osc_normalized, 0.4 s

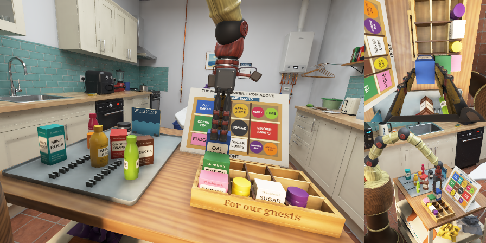R 555 -357 151, -1 0 -100, -100 -1 1, 52. Base. Camera 39 -360 288, 95 22 -22, 24 -97 7

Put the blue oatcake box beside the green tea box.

[-0.001, 0.002, -0.148, 0.009, -0.014, 0.000, -0.01, 0.000, 0.000, 0.000]
